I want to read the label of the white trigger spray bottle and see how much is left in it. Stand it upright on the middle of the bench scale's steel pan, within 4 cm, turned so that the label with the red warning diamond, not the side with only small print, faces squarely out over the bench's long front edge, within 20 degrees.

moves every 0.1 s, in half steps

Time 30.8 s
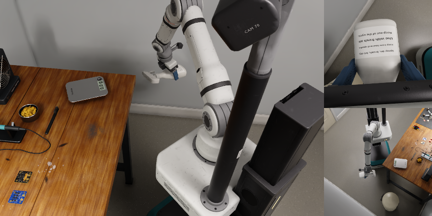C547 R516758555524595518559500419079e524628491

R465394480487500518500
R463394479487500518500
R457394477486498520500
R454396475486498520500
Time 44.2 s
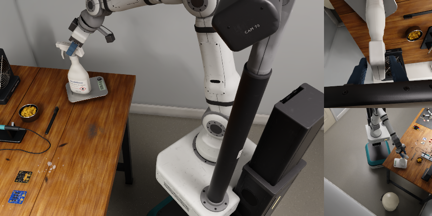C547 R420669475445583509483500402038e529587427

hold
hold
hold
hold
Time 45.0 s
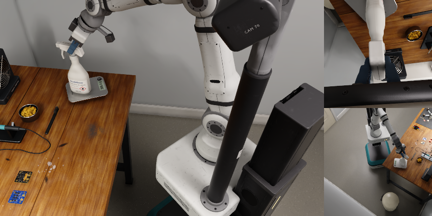C547 R420669475445583509483500402024e529587427

hold
hold
hold
hold
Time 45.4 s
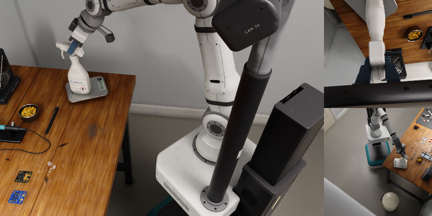C547 R420669475445583509483500402024e529587427

hold
hold
hold
R501484498500488500500
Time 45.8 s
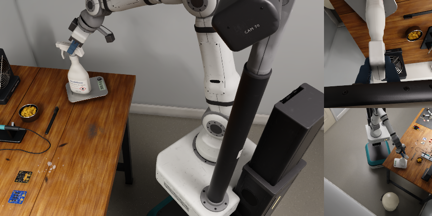C547 R420669475445583509484500401024e529587427

R501472498500476500500
R500470500502470501500
R501474498502466501500
R500480497502462501500
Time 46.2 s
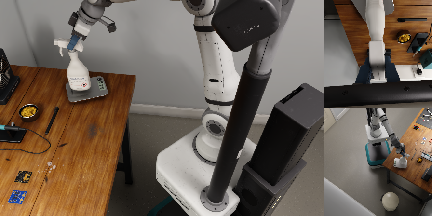C547 R420664475445583495508500400024e528587429

R501484498502462501500
R501490498500462500500
R501492498500462500500
R501492498499462502500
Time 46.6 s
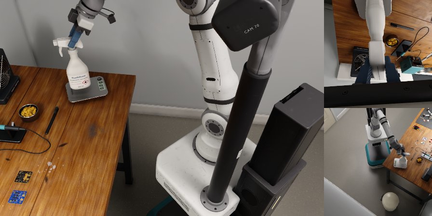C547 R420662474449583480536500407024e525589434

R502494497502462501500
R502496497502462501500
R501498498500464500500
R501500498500464500500
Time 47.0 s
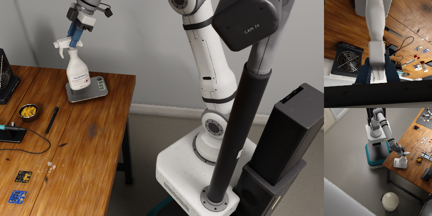C547 R420662474456583466561499421024e520592439

R503502500500462500500
R503502500499462502500
R503504500499462502500
R501504498500462500500
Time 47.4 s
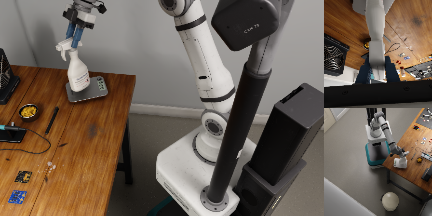C547 R421664474468583455581499442024e514597444

R502502497500462500500
R501504498499462502500
R504506501499462502500
R503506500500464500500
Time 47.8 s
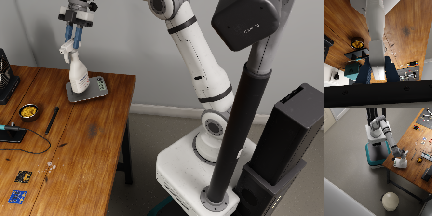C547 R421665474482583447594499467024e507602449

R504504498500464500500
R504504498502462501500
R503504500499464502500
R501502498499478502500
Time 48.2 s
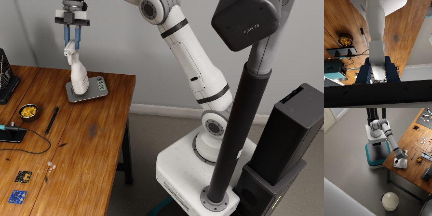C547 R422667473497583444600499493024e500608452

R500498500
hold
hold
hold
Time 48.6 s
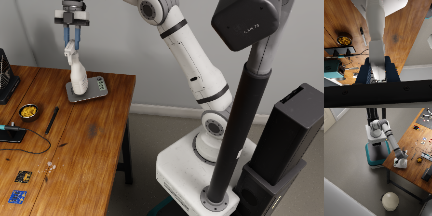C547 R422667473497583445600500494024e500609452

R502500501
R503504500
R501504498
R500502500
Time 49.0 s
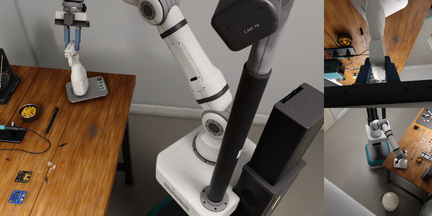C547 R422668473497583445600500494024e500609452

R502502501
R502504501
R501502498
R501502498
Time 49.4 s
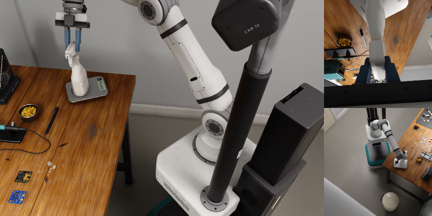C547 R422669473496583445600500494024e500609452

R500496500
hold
hold
hold
